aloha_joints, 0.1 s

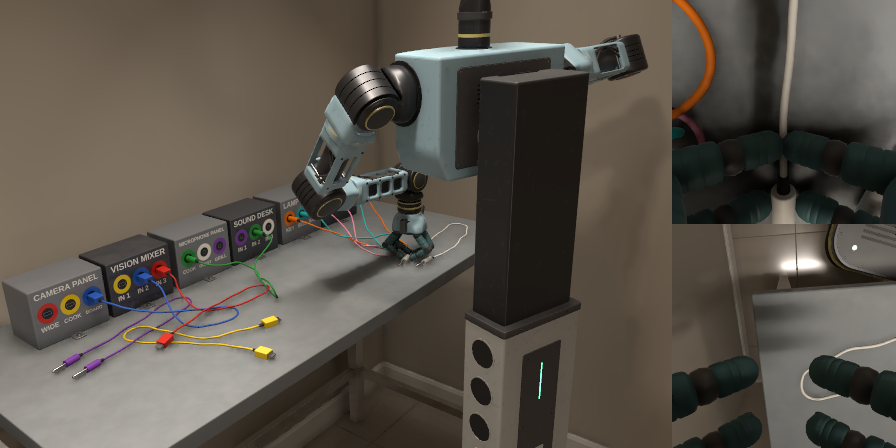R joints 32 96 -55 128 80 -69 -69, 329 -370 141, 0 0 -100, -25 97 0, 24, tips 19 -20 109, 19 20 109, -19 20 109, -19 -20 109. L joints 38 8 -84 91 39 -88 111, 313 -50 -7, 1 0 -100, -86 -51 0, 0, tips 19 6 110, 19 -8 110, -19 -14 109, -19 14 109. Torso joints 833. Base. Camera -907 904 641, 81 -49 -33, -53 -85 -4
[0.669, 0.144, -1.464, 1.581, 0.675, -1.530, 1.940, 0.00, 0.019, 0.006, 0.110, 0.019, -0.008, 0.110, -0.019, -0.014, 0.109, -0.019, 0.014, 0.109, 0.562, 1.669, -0.953, 2.228, 1.396, -1.212, -1.206, 0.22, 0.019, -0.020, 0.109, 0.019, 0.020, 0.109, -0.019, 0.020, 0.109, -0.019, -0.020, 0.109, 0.833, 0.000, 0.000, 0.000]

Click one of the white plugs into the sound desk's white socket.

[0.669, 0.142, -1.465, 1.571, 0.676, -1.527, 1.936, 0.00, 0.019, -0.006, 0.097, 0.019, 0.011, 0.091, -0.019, 0.005, 0.092, -0.019, -0.005, 0.092, 0.563, 1.668, -0.953, 2.227, 1.397, -1.213, -1.206, 0.22, 0.019, -0.020, 0.109, 0.019, 0.020, 0.109, -0.019, 0.020, 0.109, -0.019, -0.020, 0.109, 0.833, 0.000, 0.000, 0.000]
